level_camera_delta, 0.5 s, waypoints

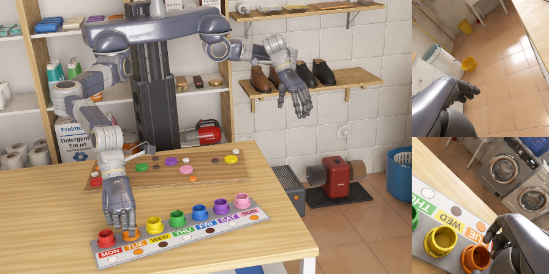R -236 666 961, 0 100 0, 29 0 -96, 27, tips 16 18 107, 16 76 108, 6 43 69, -10 41 60, -22 40 55. L 253 579 1498, 0 100 0, -47 0 89, 96, tips 15 12 123, 21 -106 124, 4 -106 125, -13 -107 122, -28 -104 102. Base. Camera 691, -3 40 91, 100 7 0

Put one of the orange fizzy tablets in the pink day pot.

R528482550500479500500t501500500i500499500m500500505r500500505l501500503 L500500500
